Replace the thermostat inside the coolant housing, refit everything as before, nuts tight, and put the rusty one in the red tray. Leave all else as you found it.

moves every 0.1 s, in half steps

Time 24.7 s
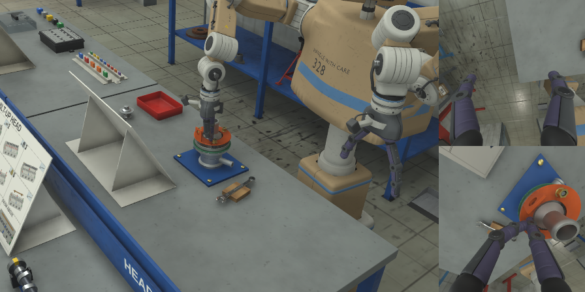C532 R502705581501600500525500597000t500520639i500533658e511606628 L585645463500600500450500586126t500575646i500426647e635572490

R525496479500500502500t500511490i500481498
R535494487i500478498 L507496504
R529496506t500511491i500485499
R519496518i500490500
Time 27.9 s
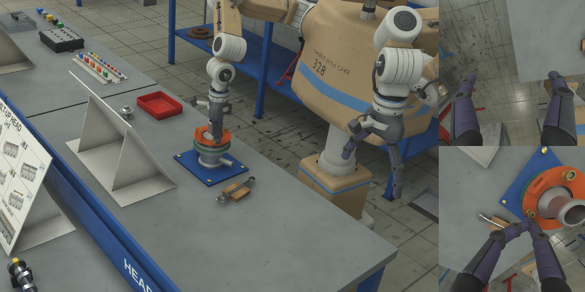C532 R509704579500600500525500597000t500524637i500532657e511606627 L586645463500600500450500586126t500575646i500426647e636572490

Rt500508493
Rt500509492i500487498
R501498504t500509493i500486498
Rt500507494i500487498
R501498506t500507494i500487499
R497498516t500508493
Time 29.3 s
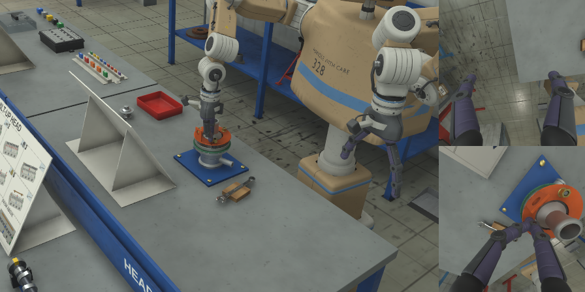C532 R502704579500600501525499597000t500525637i500532657e511606627 L586645463500600500450500586126t500575646i500426647e635572490

R533496488t500507494i500468493
R531496506t500509492i500480497
R523496517t500509492i500483498
R509498526t500511490i500488500
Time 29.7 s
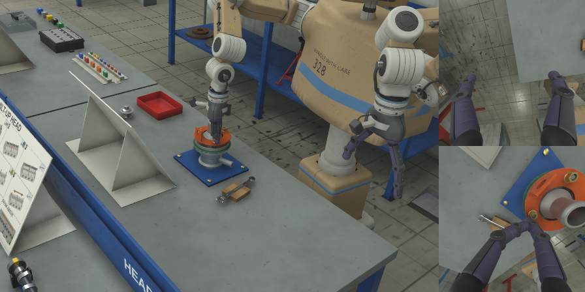C532 R509704578500600500525500597000t500524637i500530656e511606627 L587645462500600500450500586126t500575646i500426647e636572490

R496500530t500508492i500488500
R483498525
R472498517t500508493i500484499
R469496500t500508493i500481498
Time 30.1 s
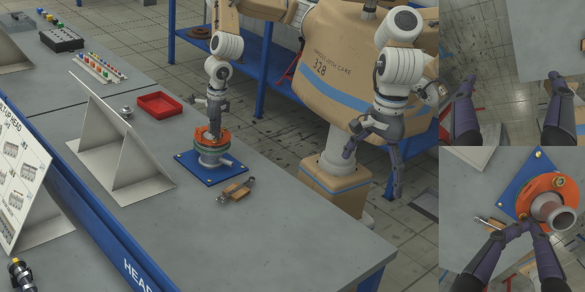C532 R506704583501600500525500597000t500525636i500535657e509606631 L587645463500600500450500586126t500575646i500426647e635572490

R477496485t500506495i500477497
R491496474t500507495i500474496
R508496471t500508494i500471495
R523496478t500507494i500471494
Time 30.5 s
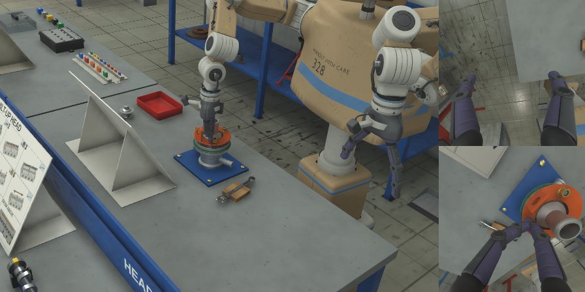C532 R503704579500600500525500597000t500524637i500531657e511607627 L586645463500600500450500586126t500575646i500426647e635572490

R531496490t500508493
R527498506t500507493i500485499
R521498519i500488500
R509498528e495492513
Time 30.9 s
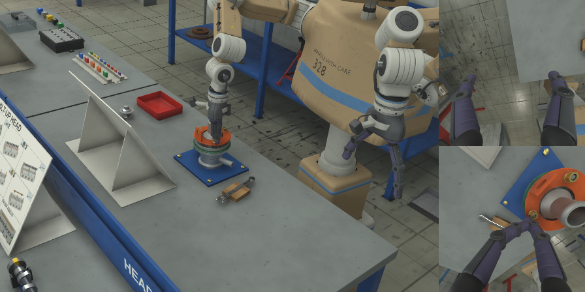C532 R509704579500600500525500597000t500524637i500531657e511606627 L587645462500600500450500586126t500575646i500426647e636572490

R496498530t500509492i500486499
R483498523t500510492i500486499
R472498517t500508494i500486498
R467498501t500508494i500482498
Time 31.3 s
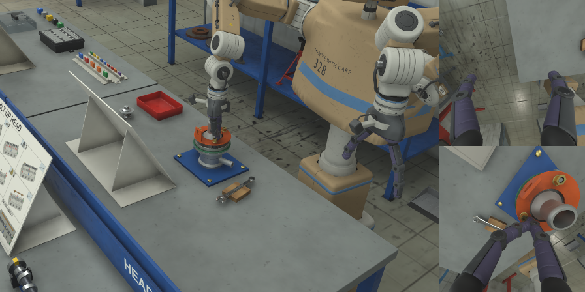C532 R507704583501600500525500597000t500526636i500535657e510605630 L587645463500600500450500586126t500575646i500426647e635572490

R474498487t500507494i500478497
R489496475t500507494i500473496
R506496471t500506495i500471495
R521496478t500506495
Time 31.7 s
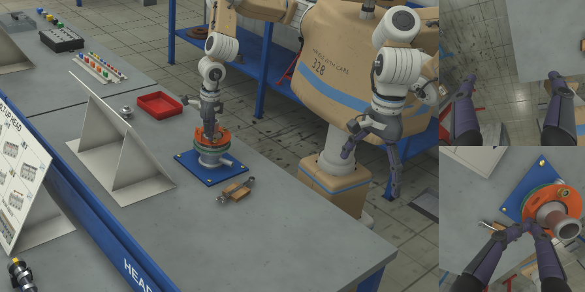C532 R502704579500600500525500597000t500526637i500532656e511606627 L586645463500600500450500586126t500575646i500426647e635572490

R533496488t500508493i500474496
R529496506t500506494i500485499
R521498519t500506493i500487500
R509500528i500488500
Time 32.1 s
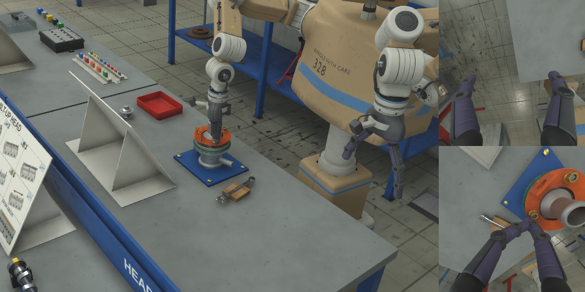C532 R508703578500600500525500597000t500524638i500530657e511606627 L587645462500600500450500586126t500575646i500426647e636572490

R496500532
R483498525i500486499
R472498517t500509493i500485498
R467498500i500482498
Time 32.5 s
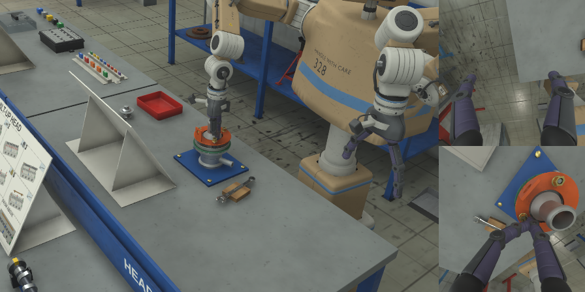C532 R507704583501600500525500597000t500525636i500535657e509605631 L587645463500600500450500586126t500575646i500426647e635572490

R473498484t500508494i500478497
R488496471t500508494i500474496
R500496467i500476496
R504496480t500509492i500485498
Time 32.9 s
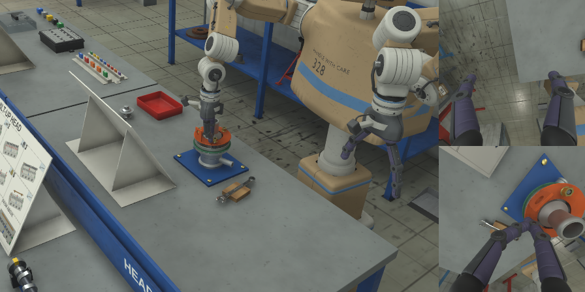C532 R503704578501600500525500597000t500525637i500531656e511607626 L586645462500600500450500586126t500575646i500426647e636572490

Rt500510490i500484498
Rt500507493i500487500
R499498504i500486499
R502496502t500506495i500483498
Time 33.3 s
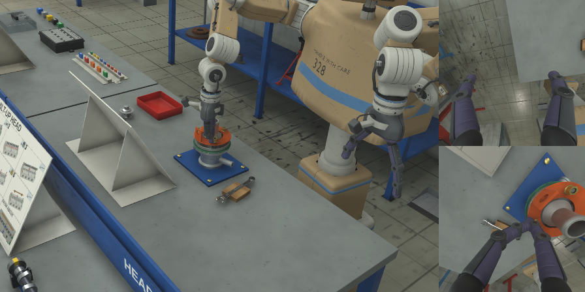C532 R503704577500600500525500597000t500525637i500533657e512607625 L586645463500600500450500586126t500575646i500426647e636572490

R502478502i500486499
R501458504500502500500t500508493i500484498
R495444513500514500500i500487499
R487446522500530500500i500486498
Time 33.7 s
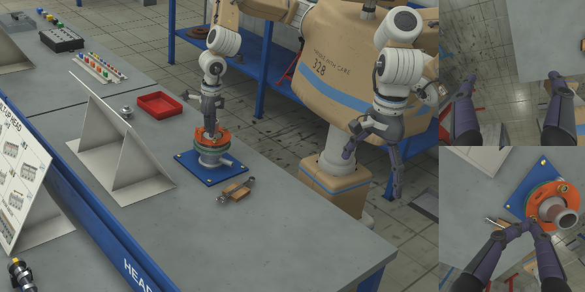C532 R502697578500600500529500596000t500525637i500532657e512602627 L587645462500600500450500586126t500575646i500426647e636572490

R479464534500550500500t500510492i500483497
R473486543500564500500t500508494i500486498
R467496550500576500500
R464498556500584500500i500486499
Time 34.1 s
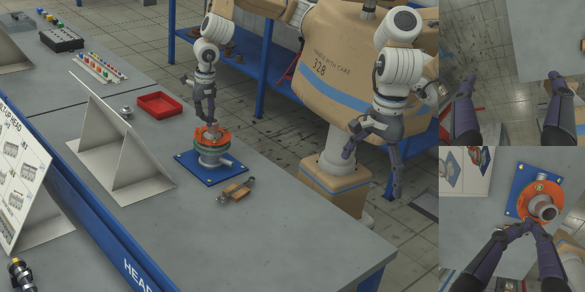C532 R497692586500600499567501574000t500527636i500533656e509602636 L586645463500600500450500586126t500575646i500426647e636572490

R466498556500586498500t500505495e483510542
R466498556500584500500
R469502551502576500500t500506494
R473510543502566500500t500506495
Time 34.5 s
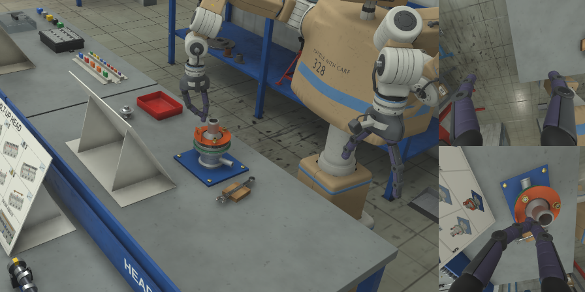C532 R489692597500600500597500524000t500526636i500533656e505604646 L586645463500600500450500586126t500575646i500426647e636572490

R482532529500544500500
R490550518500524500500
R498552510500510500500
R503542505t500505495
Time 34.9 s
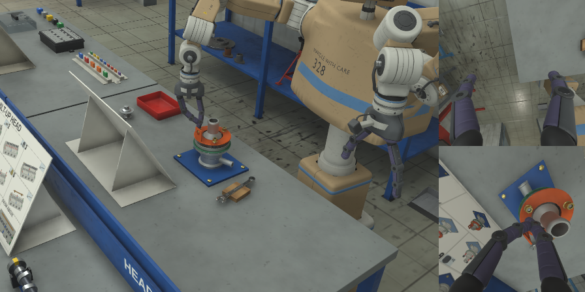C532 R486701601500600500600500501000t500526636i500533656e503610648 L586645463500600500450500586126t500575646i500426647e636572490

R514522513
R520504524
R516498530t500505496
R505498534i500484498
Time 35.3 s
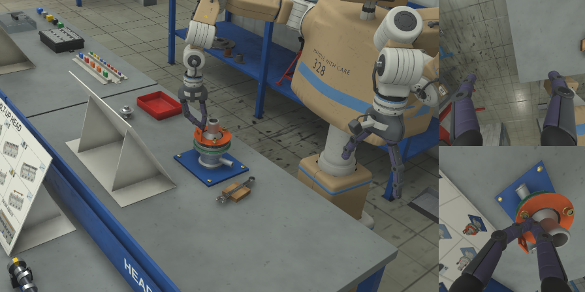C532 R489704603500600499600500501000t500526636i500533656e502612652 L587645462500600500450500586126t500575646i500426647e636572490

R489498534i500481498
R476498526t500505496i500478497
R472496507i500475497
R474496489t500505496i500475496
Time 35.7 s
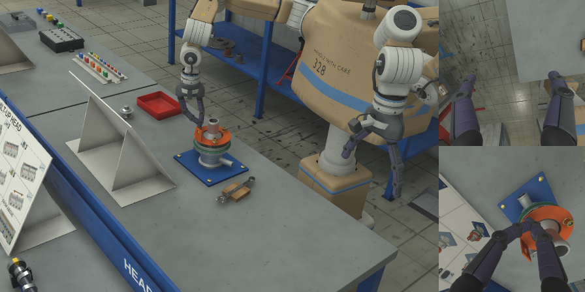C532 R486705608500600500600500501000t500526637i500532656e502612655 L586645463500600500450500586126t500575646i500426647e635572490

R486496477i500484498
R499496473i500487499
R515496478
R523496488t500506494i500487500
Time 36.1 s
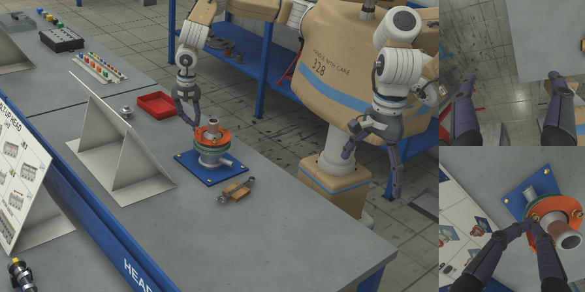C532 R484704603500600500600500501000t500525637i500531656e502613650 L586645463500600500450500586126t500575646i500426647e636572490

R531498500i500488500
R532498513t500507493
R523498527i500488500e499494514
R509498537t500507493
